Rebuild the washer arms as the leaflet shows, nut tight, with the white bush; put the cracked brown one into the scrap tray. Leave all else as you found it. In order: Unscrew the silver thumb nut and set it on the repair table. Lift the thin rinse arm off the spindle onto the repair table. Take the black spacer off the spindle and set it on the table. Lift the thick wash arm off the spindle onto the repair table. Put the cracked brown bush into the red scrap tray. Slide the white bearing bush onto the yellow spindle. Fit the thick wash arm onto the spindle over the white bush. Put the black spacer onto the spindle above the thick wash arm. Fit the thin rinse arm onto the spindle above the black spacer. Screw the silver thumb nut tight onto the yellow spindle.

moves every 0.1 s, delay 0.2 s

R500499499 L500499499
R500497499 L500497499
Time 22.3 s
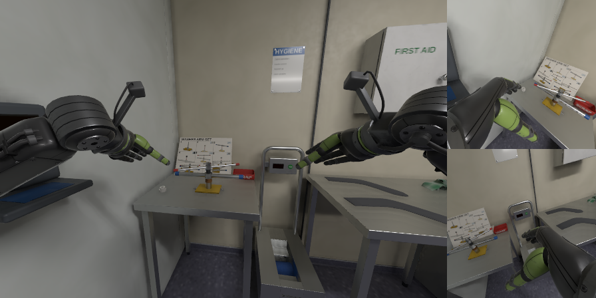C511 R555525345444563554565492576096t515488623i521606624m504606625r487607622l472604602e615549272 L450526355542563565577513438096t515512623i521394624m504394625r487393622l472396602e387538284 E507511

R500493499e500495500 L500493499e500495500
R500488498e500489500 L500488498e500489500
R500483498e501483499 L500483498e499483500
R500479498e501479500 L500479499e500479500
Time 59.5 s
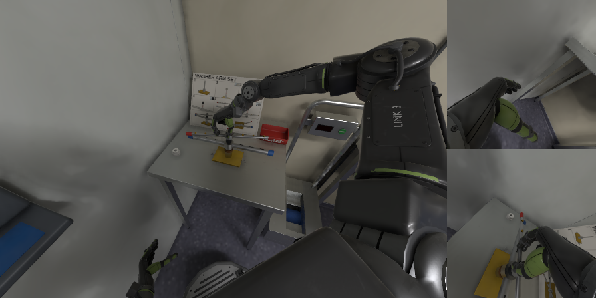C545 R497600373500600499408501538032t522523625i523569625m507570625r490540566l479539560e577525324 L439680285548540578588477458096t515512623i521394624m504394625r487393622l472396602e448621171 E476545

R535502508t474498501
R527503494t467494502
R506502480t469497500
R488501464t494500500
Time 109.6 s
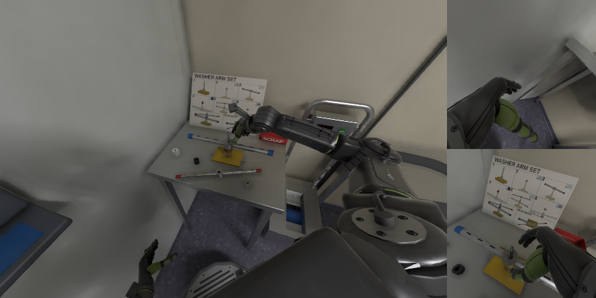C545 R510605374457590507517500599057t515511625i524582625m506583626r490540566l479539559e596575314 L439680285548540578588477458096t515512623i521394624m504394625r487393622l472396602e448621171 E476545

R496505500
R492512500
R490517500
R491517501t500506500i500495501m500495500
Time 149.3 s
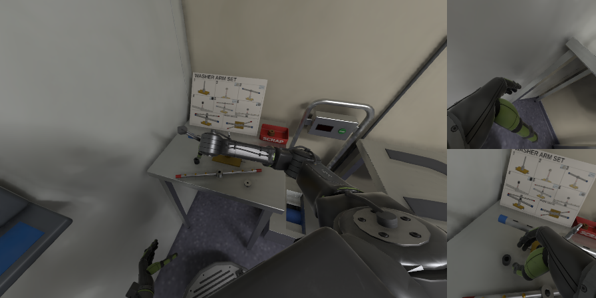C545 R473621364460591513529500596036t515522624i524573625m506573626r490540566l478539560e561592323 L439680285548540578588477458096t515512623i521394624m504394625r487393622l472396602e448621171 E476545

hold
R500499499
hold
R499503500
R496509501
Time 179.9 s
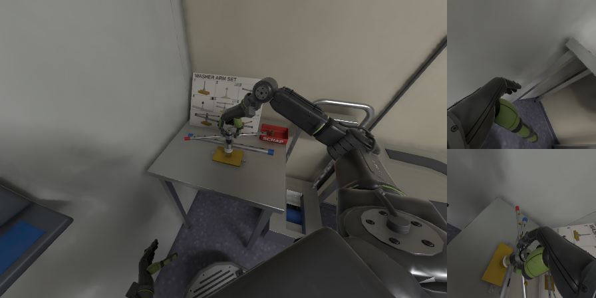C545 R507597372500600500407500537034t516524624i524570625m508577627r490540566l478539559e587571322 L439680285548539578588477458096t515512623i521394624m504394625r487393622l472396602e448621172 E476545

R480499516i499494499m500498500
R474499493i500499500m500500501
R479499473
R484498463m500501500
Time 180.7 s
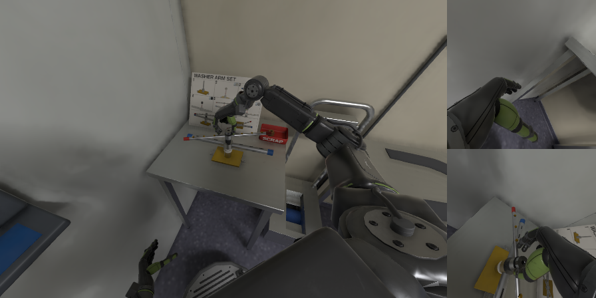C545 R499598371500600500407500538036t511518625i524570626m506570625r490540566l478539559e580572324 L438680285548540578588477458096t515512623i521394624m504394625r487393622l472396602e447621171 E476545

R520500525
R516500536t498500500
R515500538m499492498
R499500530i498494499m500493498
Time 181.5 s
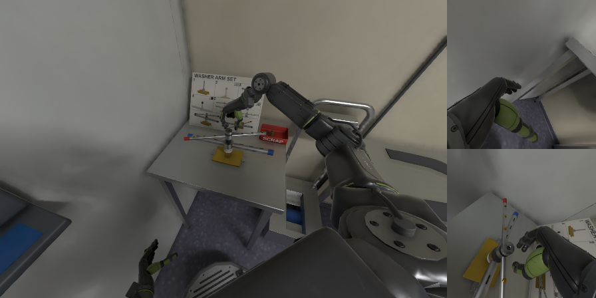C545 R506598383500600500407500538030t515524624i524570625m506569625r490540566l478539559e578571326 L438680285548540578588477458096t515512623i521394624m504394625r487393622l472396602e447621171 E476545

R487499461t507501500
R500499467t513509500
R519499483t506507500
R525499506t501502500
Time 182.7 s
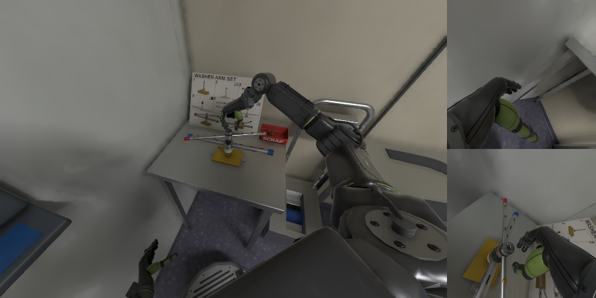C545 R506598383500600500407500538030t515524624i523570625m506568625r490540566l478539559e578571326 L438680285548540578588477458096t515512623i521394624m504394625r487393622l472396602e447621171 E476545

R487499461t507502500
R500498466t516507501
R518498481t508505500i500496500m500495500
R524499505t501499500e519493491
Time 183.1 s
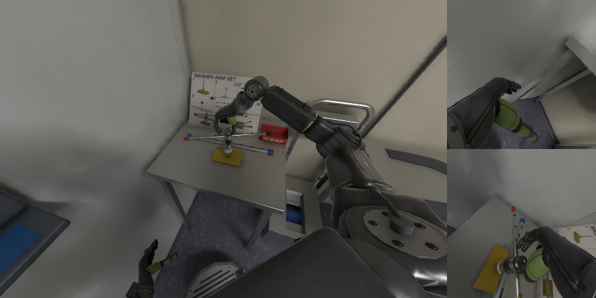C545 R499598371500600500407500538037t509517625i524569625m506570625r490540566l478539559e580572324 L438680284548540578588477458096t515512623i521394624m504394625r487393622l472396602e447621170 E476545

R518500523m500495500
R504500524i500496500m500494500
R498500522i500496500m497496499
R496502511i500496500m498494497
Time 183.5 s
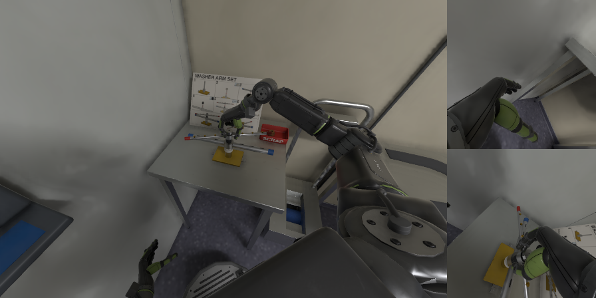C545 R506598370500600499407500537031t516522624i524566625m509569626r490540566l478539559e587571323 L439680285548539578588477458096t515512623i521394624m504394625r487393622l472396602e448621172 E476545

Rt500504500i500500499m499495498
Rt500509499i499498499m500496499r500501498l501500498
Rt500512497i499495498m500494498r500500497
Rt500510498r500500497l501500497
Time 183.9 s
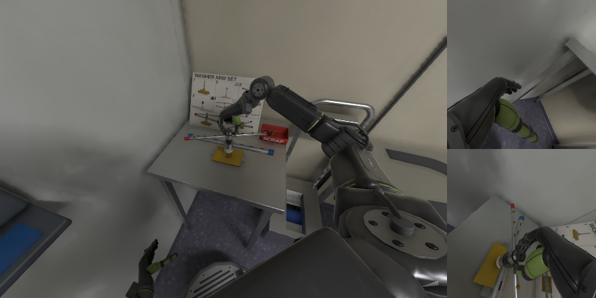C545 R505598375500600500407500538029t515522624i524565626m506566625r490540566l478539559e584571323 L439680285548540578588477458096t515512623i521394624m504394625r487393622l472396602e448621171 E476545

Rt501513497i499491498m500491497r500500497
R501498499t502523493i498485496m499486495r500500497l500500498
Rt504533487i497481494m499482492r500500497l500500498
Ri497481493m499482492r500500497l500500498
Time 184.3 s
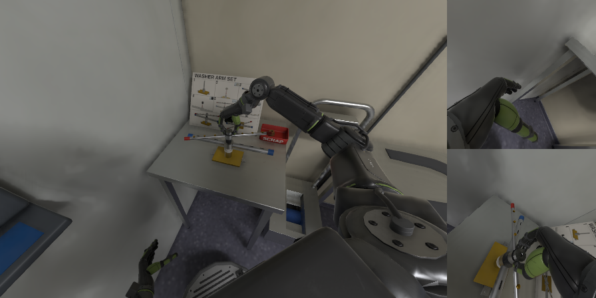C545 R505598375500600500408500538024t515527624i524565625m507565625r490540563l479540556e584571323 L439680285548540578588477458096t515512623i521394624m504394625r487393622l472396602e448621171 E476545

R501498499500502500500t504534486i496480493m499481492r500500497l500501498
R501498498500511500500l500501498
R501498498500521500500t503533486r500501498l500501498
R501498499501526500500l500501498
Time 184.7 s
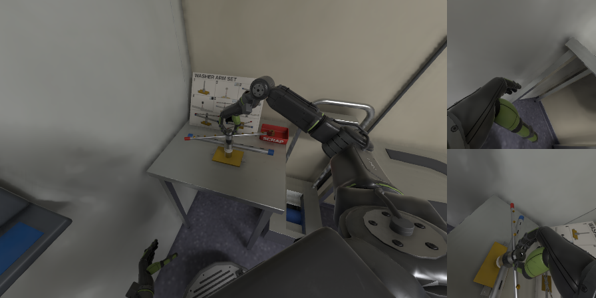C545 R505598375500600500408500539021t516528624i524564625m506564625r490540559l479540554e584571323 L439680285548540578588477458096t515512623i521394624m504394625r487393622l472396602e448621171 E476545

R501498500501527499500
R502498500500528499500m500480491r499501499l500501499
R502498501500528499500t510533486
R503498501500528499500
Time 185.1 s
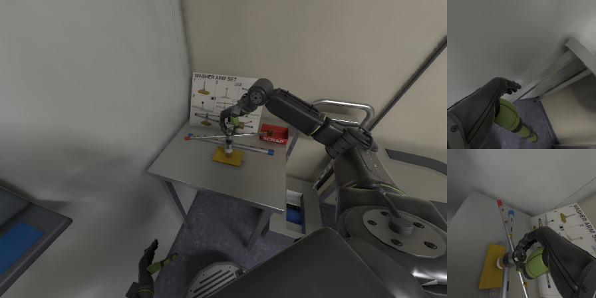C545 R505598375500600500426500567020t510528623i523563625m506565626r490541557l478541551e586571323 L439680285548540578588477458096t515512623i521394624m504394625r487393622l472396602e448621171 E476545

R503498500501526499500t514533486m498479490r500502499
R503498500501517499500
Rt516533486i497483493
hold
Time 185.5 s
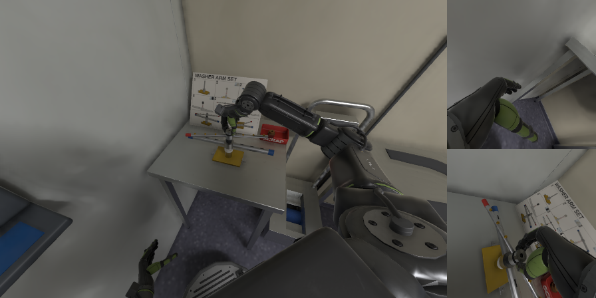C545 R505598375500600500456500590020t507529623i524562625m508565626r490542557l478542551e583572324 L439680285548540578588477458096t515512623i521394624m504394625r487393622l472396602e448621171 E476545

R503498499500502500500t517534485m496479489
hold
Rt518534485
Rt513526491i497486495m499484493
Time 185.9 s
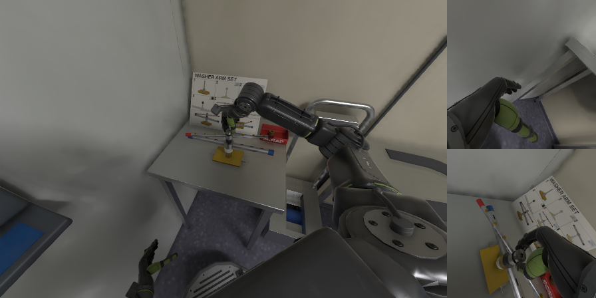C545 R505598375500600501461499592020t509528623i524562625m508565626r490543556l478542551e582572324 L439680285548540578588477458096t515512623i521394624m504394625r487393622l472396602e448621171 E476545

Rt504509498i499495498m501495498
R502497499t498499500i500501500m501501500
Rt498497500i500503500m501503500
R502497500t499495500i499504500m501504500
R501493500t502491500i499509499m500508499r500498503l501498502
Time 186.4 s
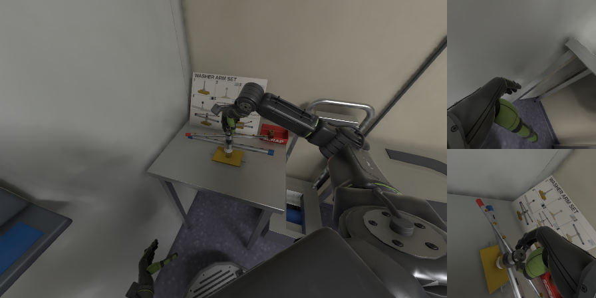C545 R505598375500600501461499592022t510528624i525564625m506566626r490543556l478542551e582572324 L439680285548540578588477458096t515512623i521394624m504394625r487393622l472396602e448621171 E476545

R500489499t504494500i499509499m500506499r500498506l500499503
R499486498t504497501i499506500r500499504l501498506
R501486498t504506500i499497500m500495500r500499507l501499507
R508487495500503499500t502506501i500497501m500496501
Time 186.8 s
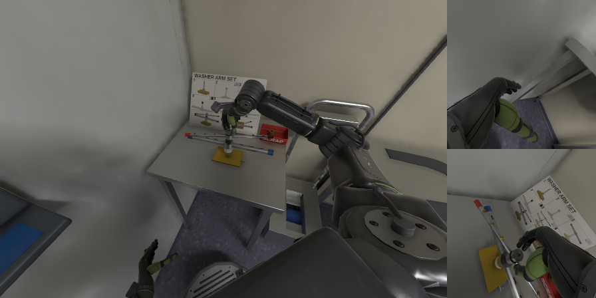C545 R505595375500600501462499592038t511520624i524572625m507573625r490541559l478540553e582571325 L439680285548540578588477458096t515512623i521394624m504394625r487393622l472396602e448621171 E476545

R518489491500507499500t501506500i500496500m500496500
R530495487500511500500t500504500i500496500m500495500l500500501
R539502483500515500500t500504500i500495500m500495500
R542508481500517500500t500504500i500495500m500495500
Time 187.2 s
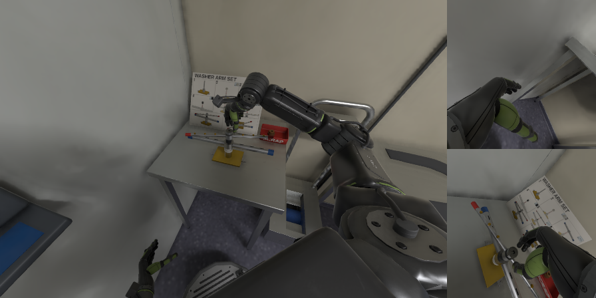C545 R509590373501600501467500594030t515525624i524571625m507569625r490540565l479539559e584569324 L439680285548540578588477458096t515512623i521394624m504394625r487393622l472396602e448621171 E476545

R539511483500517500500t500504500i500495500m500495500
R528515488499512500500t500504500i500495500m500495500
R516517492499507500500t500504500i500495500m500495500
R506518496t500504500i500495500m500495500
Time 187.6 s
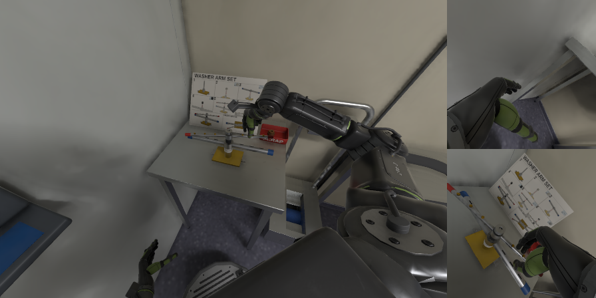C545 R526593366500600501489499599020t515530624i524565625m507563625r490540566l479539560e597567315 L438680285548540578588477458096t515512623i521394624m504394625r487393622l472396602e448621171 E476545

R501516499500501499500t500504500i500495500m500495500
R501510504t500504500i500495500m500495500
R501503508t500505500i500495500m500495500
R502499509t500505500i500494500m500495500
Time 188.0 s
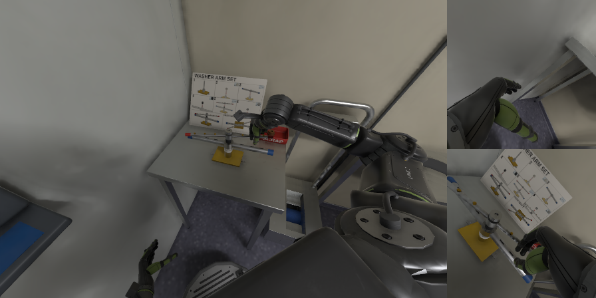C545 R531601364500600500496500600009t515534624i524559625m507557625r490540566l479539560e601567311 L438680285548540578588477458096t515512623i521394624m504394625r487393622l472396602e448621171 E476545

R502499509t500505500i500494500
R501499510t500505500
R500499510t501509497i499495498m499495498l500500499
R500498510t502520492i497490496m499490495r500500497l500500497e499497502
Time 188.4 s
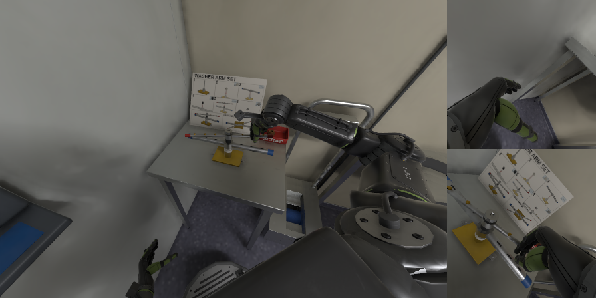C545 R532602368500600500496500600000t515540625i524553626m507551626r490540566l479539560e601568311 L439680285548540578588477458096t515512623i521394624m504394625r487393622l472396602e448621171 E476545

R500498509t502521490i497490495m499490494l501500497
R500499505t501514494i498493497m499493496r500500497
R499500501t500504499i499497499m499498499r500500497l501501498
Rt500501499i500499500m499500500l500500498
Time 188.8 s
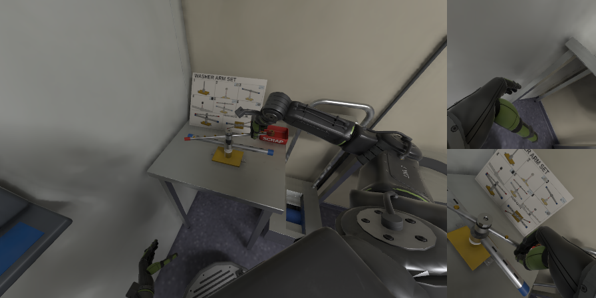C545 R532602373500600500496500600000t515544624i524550625m507549625r490540563l479539557e600567313 L439680285548540578588477458096t515512623i521394624m504394625r487393622l472396602e448621171 E476545

Rm499500500r500500497l500500498
Rr500501498l500501498
R499497498l500501499
R499488493500500501500r500501500
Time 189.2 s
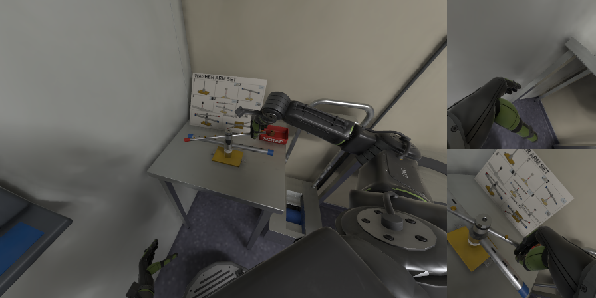C545 R532602373500600500496500600000t515542624i524551626m506550625r490540561l479540555e600568313 L439680285548540578588477458096t515512623i521394624m504394625r487393622l472396602e448621171 E476545

R499476486501500503500l500500501
R501466476502500508500t501503499m500499499
R505461468502501512500
R508460462503501516500t501496501i500505501m501506501r500500502l500499501
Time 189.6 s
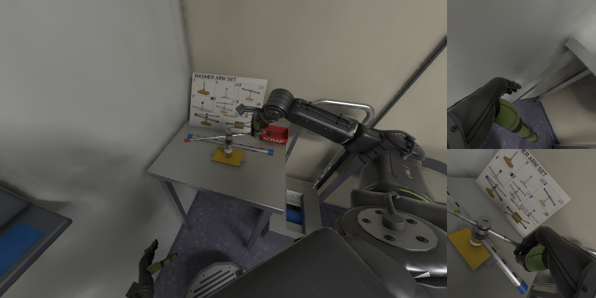C545 R532598370498600501496499600000t515542623i524551626m505550625r490541560l479541554e601566312 L439680285548540578588477458096t515512623i521394624m504394625r487393622l472396602e448621171 E476545

R509462459503501518500t500483501i501517501m501518501r500499504l500500502
R511464458503501517500t500475501i500522501m501523501r500499505l500500503
R511466460502501516500t500478500i500520499m500521499r500499504e528457435
R510472467502501513500i499513499m500512500
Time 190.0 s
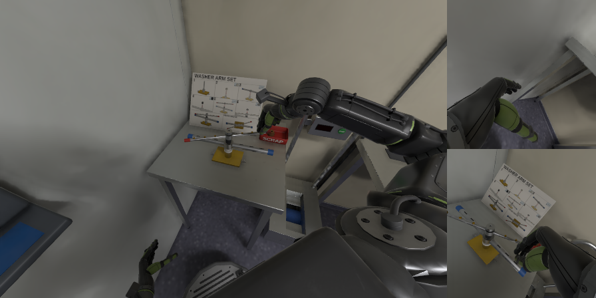C545 R534581356477597506498494600003t516538624i524556626m506556626r490541562l478540556e614554297 L438680285548540578588477458096t515512623i521394624m504394625r487393622l472396602e448621171 E476545

R508479476501501509500t499495500l500500501
R504489488500500504500m500502500l501499502
hold
Rl500499501
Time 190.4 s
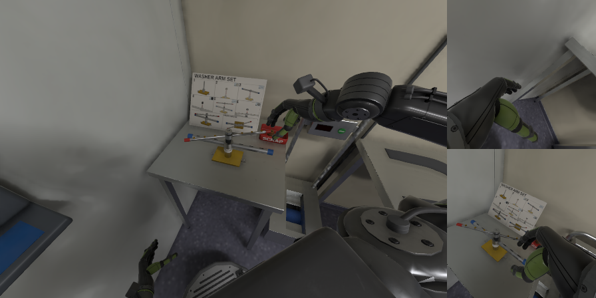C545 R538569342460591510501490599045t516517624i524576626m506577626r490540565l478540558e622539274 L438680285548539578588477458096t515512623i521394624m504394625r487393622l472396602e447621172 E476545

hold
hold
hold
hold
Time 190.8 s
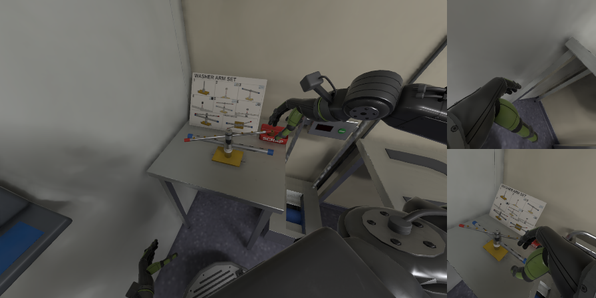C545 R539569341459591509500490600047t515516625i524577626m506578625r490540566l479539559e623538271 L438680285548540578588477458096t515512623i521394624m504394625r487393622l472396602e447621171 E476545

R498499501
hold
hold
hold
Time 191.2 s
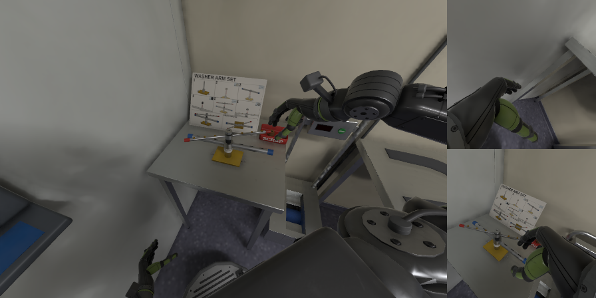C545 R539569341459591509500490600047t515516625i524577626m506578625r490540566l478539560e623538272 L438680285548540578588477458096t515512623i521394624m504394625r487393622l472396602e447621171 E476545

hold
hold
hold
hold
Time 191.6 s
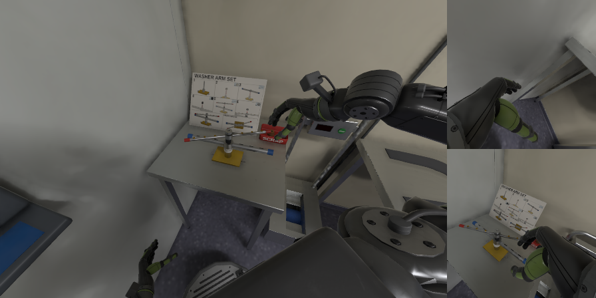C545 R539569341459591509500490600047t515516625i524577626m506578625r490540566l478539560e623538272 L438680285548540578588477458096t515512623i521394624m504394625r487393622l472396602e447621171 E476545

hold
hold
hold
hold
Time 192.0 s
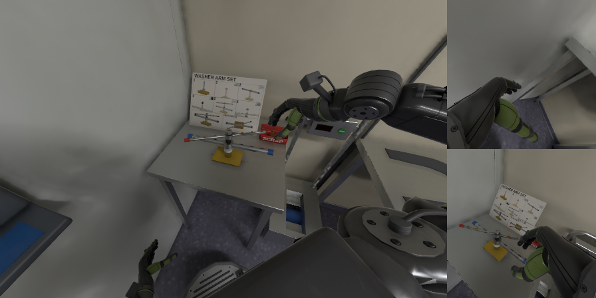C545 R539569341459591509500490600047t515516625i524577626m506578625r490540566l478539560e623538272 L438680285548540578588477458096t515512623i521394624m504394625r487393622l472396602e447621171 E476545

done
